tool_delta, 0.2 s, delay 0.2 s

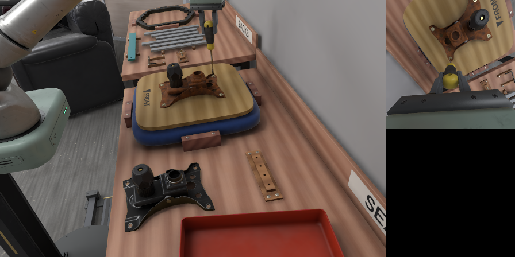R 17 360 1093, 0 100 0, -95 0 31, 31. Base. Camera 624, -7 58 81, 99 11 0

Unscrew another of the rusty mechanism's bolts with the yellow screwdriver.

R501499500500500610491 B500500500
